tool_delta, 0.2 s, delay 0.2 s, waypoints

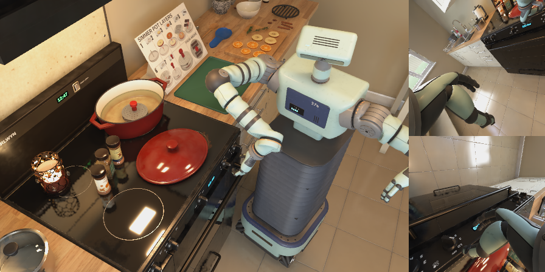R 140 1050 881, -37 65 66, -41 52 -74, 45, tips 12 11 105, 20 69 106, 5 69 105. L 586 890 631, 0 100 0, 85 0 53, 62, tips 13 -2 104, 20 -77 106, 5 -76 105. Base. Camera 1996, 0 71 70, 100 -1 0

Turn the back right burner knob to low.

R492492476500500500514t500492500i500507500m500506500 L500500500501500500500t501501501i500500500m500500500 B500500501
